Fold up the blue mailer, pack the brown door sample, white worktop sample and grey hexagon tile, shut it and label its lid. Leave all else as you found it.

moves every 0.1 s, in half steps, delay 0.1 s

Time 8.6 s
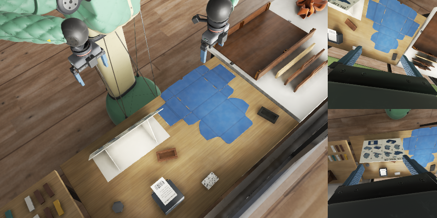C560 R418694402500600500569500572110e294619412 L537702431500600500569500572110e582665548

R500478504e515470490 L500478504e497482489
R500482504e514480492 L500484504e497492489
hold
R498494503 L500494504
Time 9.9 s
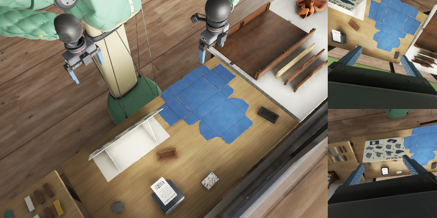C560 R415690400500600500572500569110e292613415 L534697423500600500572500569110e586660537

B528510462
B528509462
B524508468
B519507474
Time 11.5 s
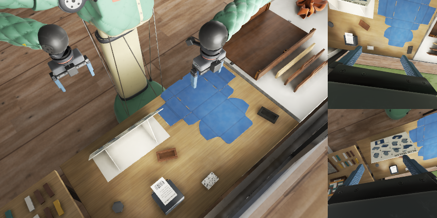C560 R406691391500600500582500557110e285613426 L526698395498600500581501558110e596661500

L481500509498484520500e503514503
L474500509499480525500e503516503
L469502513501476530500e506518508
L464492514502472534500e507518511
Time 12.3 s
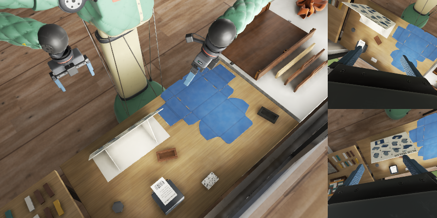C560 R406690391500600500582500557110e285614426 L514697398459591495549527583110e601665509

Re514490490 L460460513519452554500e514528528
Re513498492 L467452511526450558500e515530532
L472442508531448562500e516530534
L482434505536448566500e516530536
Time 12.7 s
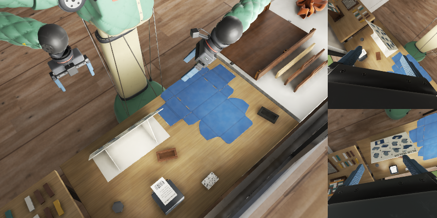C560 R406691391500600500582500557110e285613426 L505689400430571486507525597110e605669517

L493426502541446569500e515532540
Re512492487 L506422500546448573500e516532543
L520418496551448577500e516530549
L537426490557448581500e516538551
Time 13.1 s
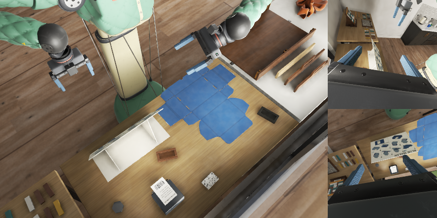C560 R406691391500600500582500557110e285614426 L504673400411532469461482590110e610675531

L552424487560452584500e514532550
L570438484563454587500e513534552
L584446484564456589500e510530549
L597462484567458594500e510534555
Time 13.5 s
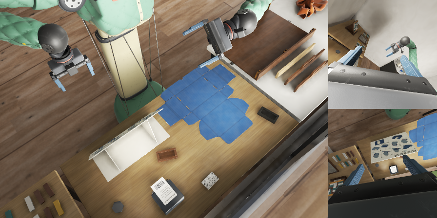C560 R406690391500600500582500557110e285614426 L516659396417498444465423554110e613679543

L609476488566460596500
L613492493564462596500
L618514499564462597500
L620534504563462599500
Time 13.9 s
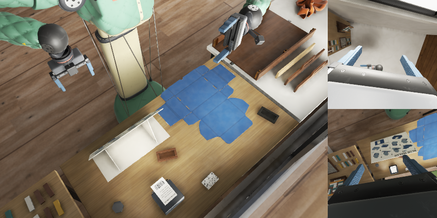C560 R406690391500600500582500557110e285613426 L535655394441484421513401511110e615682553

L618556512562462597500
L615582521561460594500e502512553
L610608530560456590500e501510551
L596632541559456579500
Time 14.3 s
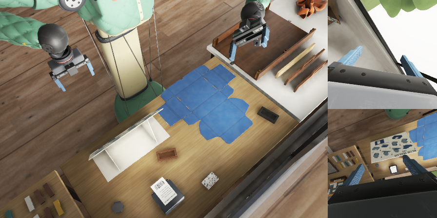C560 R406690391500600500582500557110e285614426 L561667395476495403576437484110e616686567

L583650551560456569500
L569664561559456558500e499500531
L560680577562456551500e499500531
L545678590561460540500e499498525
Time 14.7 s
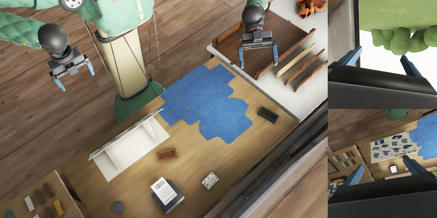C560 R406690391500600500582500557110e285614426 L579699405502533405600491498110e615687578

L535672601561464534500e498500520
L525658608560468529500e498502518
L517650619559470525500e498502514
L509634620556472522500e498502512
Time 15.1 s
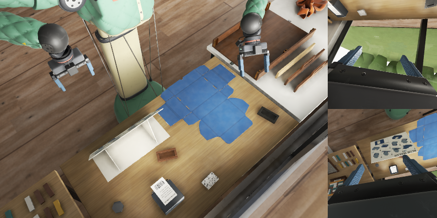C560 R406690391500600500582500557110e285614426 L587736426511571430596512527110e615687586

L502610616551476518500e499502510
L496594612547480517500e498502506
L494580607544482514500e499502504
L493562596538484512500e499502504
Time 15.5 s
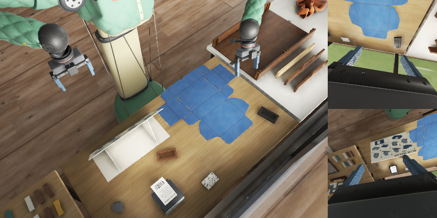C560 R406690391500600500582500557110e285614426 L588762451508593464587511549110e614687591

L491552589536486511500e499504502
L489538574531488510500e501502498
L490528560523492507500
L491520548517494505500
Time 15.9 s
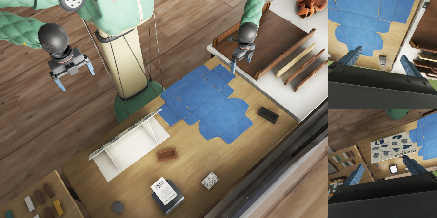C560 R406690391500600500582500557110e285614426 L586773469503599489580504560110e614687594

L494512534513496504500
L495506522
L499500510504500499500
hold
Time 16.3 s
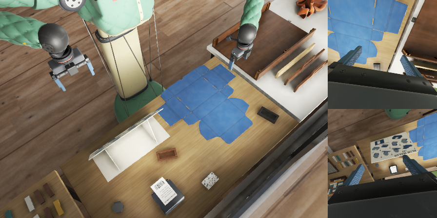C560 R406690391500600500582500557110e285614426 L585777477500600499578501563110e613687596

L500496500500500500500
hold
hold
R497498503
R497500501498502499500
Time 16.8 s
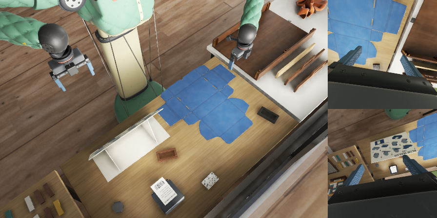C560 R406690391500600500582500557110e285614426 L585777477500600500578500563110e613687595

R497506497499504497500
R495510494499506497500
R494514492497508495500
R492518491495508494500
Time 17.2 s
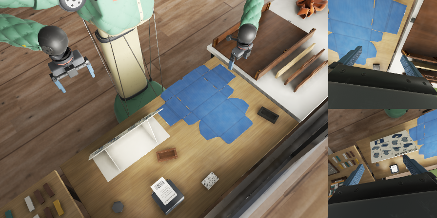C560 R406692390501600499584499554110e285615425 L585777477500600500578500563110e613687595

R493524489495510494500 L497498501
R493530487494512492500
R496534486495514490500
R496536486495516490500
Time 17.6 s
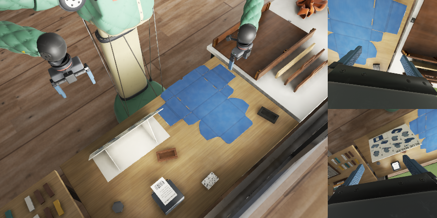C560 R405699387507600495588496547110e282621425 L585777477500600500578500563110e613687595

R496542486493518487500
R498546485493518487500
R502550486494520486500e490552486
R505552489495520484500e488560486
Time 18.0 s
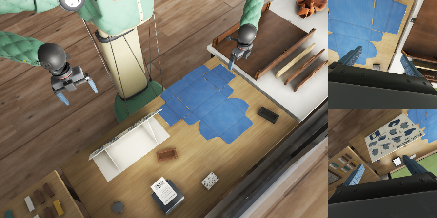C560 R405708383514598490593490536110e278629425 L585777477500600500578500563110e613687595

R511554493495520482500e488566486
R516556497495518482500e491570482
R523558501496518480500e491580481
R530560505497520476500e491594481
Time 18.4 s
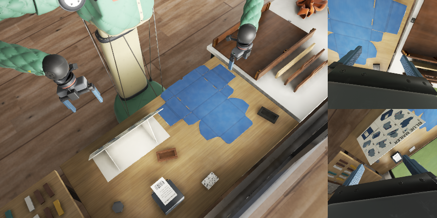C560 R408721381526595485595478523110e275640424 L585777477500600500578500563110e613687595

R537560509498518474500e491604481
R543558516500516473500e496610480
R550556522502514473500e505614476
R556554528505512472500e508616475
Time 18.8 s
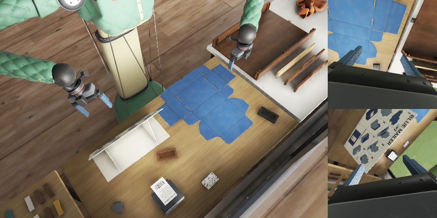C560 R417734383541589480591460510110e273656421 L585777477500600500578500563110e613687595

R559548531506510475500e514614475 Le504498489
R563540532507508477500e524610472
R561536532510504482500e528604471
R560532529510500487500e535598469
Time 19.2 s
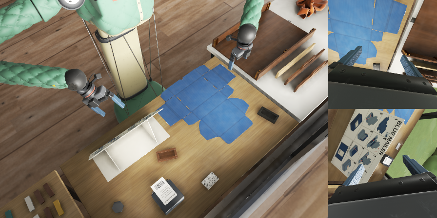C560 R430744389554582481583445502110e275676417 L585777477500600500578500563110e614686595

R555526524509498490500e541588469
R554520521508496494500e544576466
R552520521507496498500e549570463
R556516522508494500500e557568459
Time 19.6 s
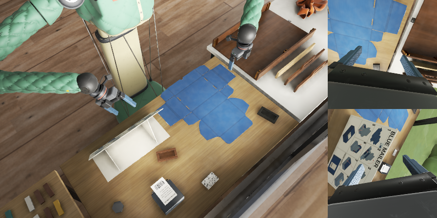C560 R442750393560579488580440499110e282692411 L585777477500600500578500563110e614686595

R557514524508492500500e561564458
R557512524506490502500e564554457
R557510526505488504500e569544454
R562508530505486504500e576542452
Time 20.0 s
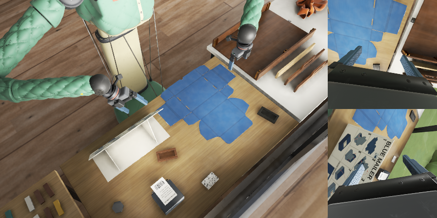C560 R456754399559581497581441502110e297705401 L585777477500600500578500563110e613686595

R562508530505486504500e578538453
R561506532503486505500e582530452
R561502534501486504500e584522453
R556502534500486506500e583514455
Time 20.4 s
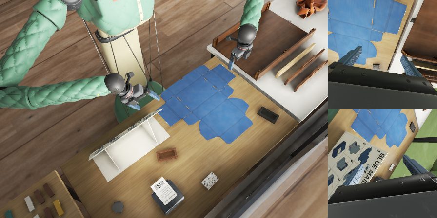C560 R468756404556582504582443508110e308710394 L585777477500600500578500563110e613687595

R554502534500484508500e588508454
R554498534500484508500e590502455
R551498533498484508500e587496458
R548498534497484510500e588490458
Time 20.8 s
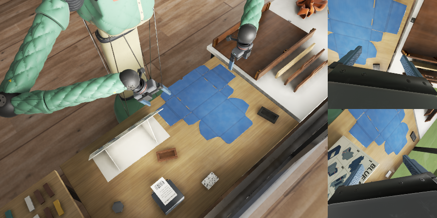C560 R481756412550586510584449519110e330711383 L585777477500600500578500563110e613686595

R544498533495484511500e588484460
R541496530495484511500e587480464
R535496528495484511500e583478469
R534496525493484510500e580470471
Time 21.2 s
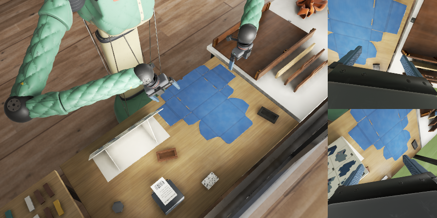C560 R491757418542590512585457531110e347707376 L585777477500600500578500563110e613686595

R530496524491486510500e584466474
R527496521490486512500e579462474
R523496520490486512500e578460478
R521496515490488512500e572462483
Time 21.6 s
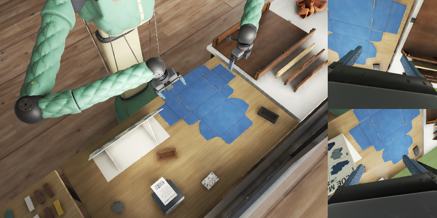C560 R497756422534594510584465541110e359701371 L585777477500600500578500563110e613686595

R519496514490488512500e569464486
R515496511490490512500e567460487
R514494509490490512500e564456489
R511496505490490512500e557458491
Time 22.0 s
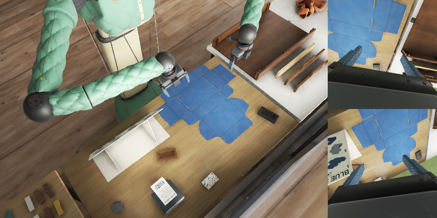C560 R502756425524597505583477551110e375689368 L585777477500600500578500563110e613687595

R509494505489490509500e554458494
R508494502489492509500e553466498
R506494502489494509500e549470498
R504496501491494508500e544466499
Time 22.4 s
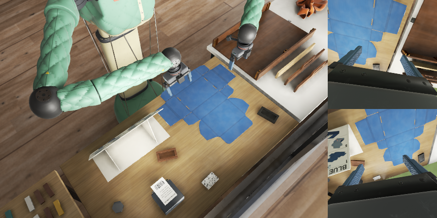C560 R504756425517599498581487558110e385681367 L585777477500600500578500563110e613686595

R503496499491494508500
R503494499491496508500e537476501
R501494498494496506500e533474502 Le502506488
R501494498494496505500
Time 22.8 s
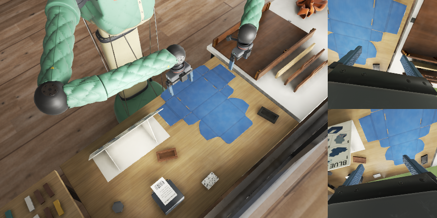C560 R505755425512599493579494561110e390676367 L585777477500600500578500563110e613686595

R498498499494496505500e525486501
R501490498495498503500
R499496497497500503500
R496498499497500501500
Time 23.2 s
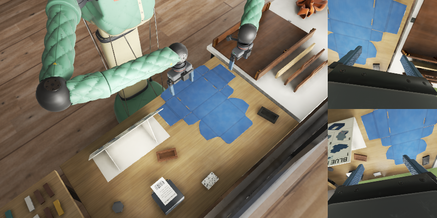C560 R506755424509599490578499563110e395671367 L585777477500600500578500563110e613686595

R496496499497498501500e514496502
Re512496502
R497498501500500500500
hold
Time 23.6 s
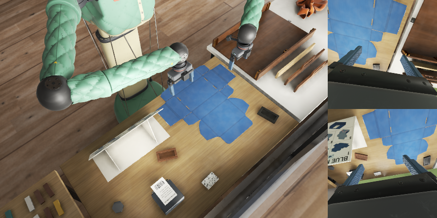C560 R506755424509599489578500563110e396669367 L585777477500600500578500563110e613687595

hold
hold
hold
R496496501
R493494502
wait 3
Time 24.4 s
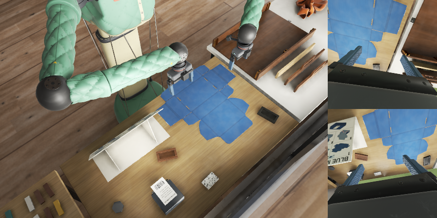C560 R505754424509599489578500563110e395669367 L585777477500600500578500563110e613687595

R499532497495500494476 L499522502500500500484
R500566494488500490460 L501548504500500500469
R500586492487500490460e516552503 L503562505
R500582492485500489460e516546503 L503558503498500499471
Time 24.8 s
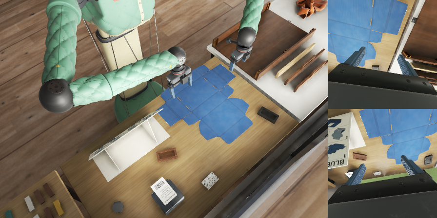C560 R506764423513598484578500563089e395674367 L586784478500600500578500563081e613688595

R500580492485500487460e510550503 L503556505
R498582493485500487460e507558504 L500558506500498500485
R499584491487500490476e508564507 L500556506
R499592489487500490486e512568510 L503558505501500498484
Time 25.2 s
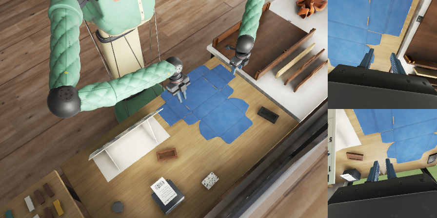C560 R506782421521594474578500563015e397684368 L587797478499600500577500563047e613693593

R502592486490500491500e511566512 L503556503
R501594484492500493495e509562511 L503558503498500499485
R500592481495500494500e508558513 L502558507
R500594479497500497500e508556513 L502558507500500500484
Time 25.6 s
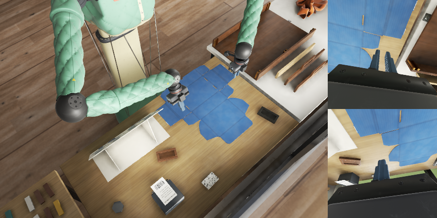C560 R507802418526591468578500563000e399698370 L588810479500600500577500563016e613697590

R501592475e510552514 L501556504
R498586479e510548514 L501552503
R498552487 L501530503
hold
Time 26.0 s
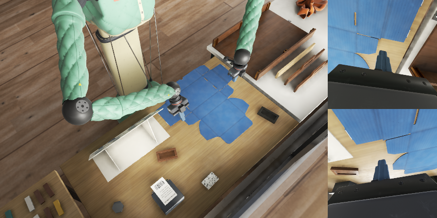C560 R508822413526591467578500563000e400709373 L589823480500600500578500563000e612702587

L497496501
hold
hold
R498498499
